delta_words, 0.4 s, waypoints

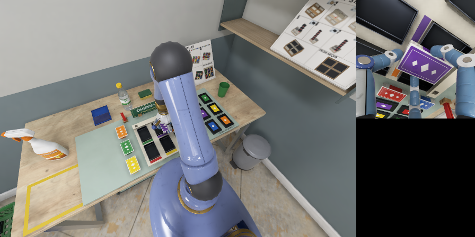R -71 708 457, 1 100 0, -47 0 88, 55, tips 0 -32 145, 34 16 146, -34 16 146. Base. Camera 780, 0 81 59, 100 0 0

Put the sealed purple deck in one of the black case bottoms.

R left 40 down 7 away 5 ccw 1 tipleft 1 close 15t500501499i490498498m510498498
